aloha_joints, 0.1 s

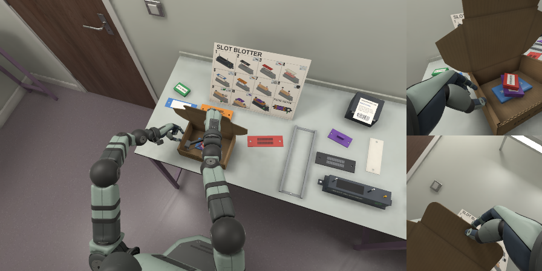R joints 146 -9 29 85 13 21 15, 666 56 278, 60 37 -71, 76 0 64, 0, tips 14 35 104, 14 45 106, 5 37 55, -8 34 50. L joints 131 9 -19 88 -49 -3 17, 608 192 87, 0 -62 -78, -100 0 -1, 12, tips 15 -25 104, 12 -63 106, 6 -37 62, -8 -34 55. Torso joints 701. Base. Camera 219 -181 1184, 35 23 -91, 33 -94 -11
[2.279, 0.163, -0.331, 1.535, -0.859, -0.047, 0.301, 0.15, 0.015, -0.025, 0.104, 0.012, -0.063, 0.106, 0.006, -0.037, 0.062, -0.008, -0.034, 0.055, 2.544, -0.159, 0.500, 1.492, 0.232, 0.361, 0.260, 0.00, 0.014, 0.035, 0.104, 0.014, 0.045, 0.106, 0.005, 0.037, 0.055, -0.008, 0.034, 0.050, 0.701, 0.000, 0.000, 0.000]

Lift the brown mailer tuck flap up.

[2.266, 0.159, -0.329, 1.538, -0.853, -0.047, 0.295, 0.40, 0.001, -0.007, 0.104, 0.012, -0.063, 0.106, 0.005, -0.037, 0.062, -0.008, -0.034, 0.055, 2.536, -0.187, 0.497, 1.609, 0.272, 0.649, 0.272, 0.00, 0.015, 0.054, 0.095, 0.018, 0.025, 0.096, 0.005, 0.037, 0.054, -0.008, 0.034, 0.048, 0.699, 0.000, 0.000, 0.000]
